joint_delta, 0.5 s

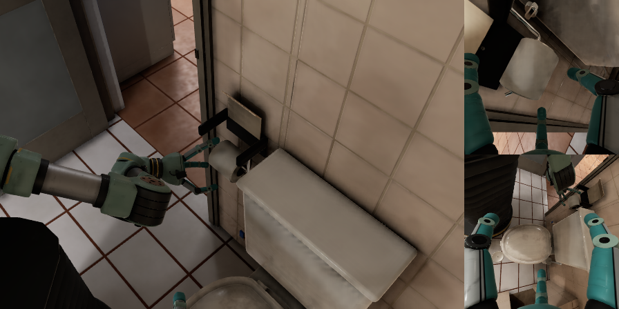R joints 81 42 -58 97 153 -102 70, 463 -92 526, -20 71 -68, 94 34 7, 142, tips 0 -82 147, 71 41 147, -71 41 147. L joints 66 -1 133 102 157 116 86, 486 497 199, 92 26 -30, 15 -93 -33, 127, tips 0 55 146, 89 -51 135, -50 -29 146. Torso joints 206. Camera 562 -265 1207, -1 63 -78, 100 2 0

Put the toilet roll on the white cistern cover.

L527541535387521373499499t500501500i500500500m500499501
